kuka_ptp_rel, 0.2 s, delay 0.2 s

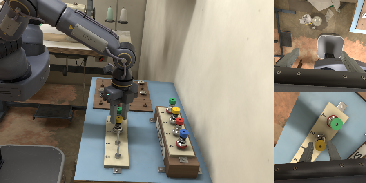R joints 41 38 25 79 -38 64 -133, 495 -448 921, 0 0 -100, 79 61 0, 36. L joints -21 1 -4 105 -19 80 21, 356 206 1124, 0 0 -100, 0 -100 0, 110. Torso joints 531. Base. Camera 430 -1270 1451, 13 88 -46, 99 -9 11

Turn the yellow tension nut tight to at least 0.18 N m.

R: PTP_REL {A1 0.28, A2 0.13, A3 0.50, A4 -0.03, A5 -0.37, A6 0.17, A7 -3.36}
